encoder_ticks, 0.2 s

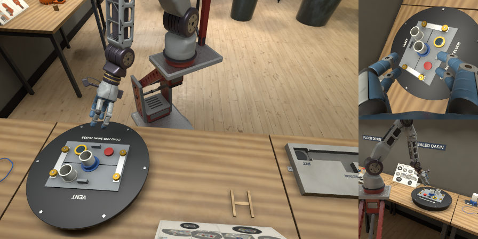R joints 67 29 137 -1 -26 127, 392 -493 254, 26 -60 -76, -92 10 -39, 74, tips 18 -45 146, 18 45 146, -18 45 146, -18 -45 146. Torso joints 564. Base. Camera 968 -509 836, -55 36 -75, 52 85 3
2809,2373,3602,2037,1755,3496,74,18,-45,146,18,45,146,-18,45,146,-18,-45,146,564,0,0,2048

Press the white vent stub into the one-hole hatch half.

done
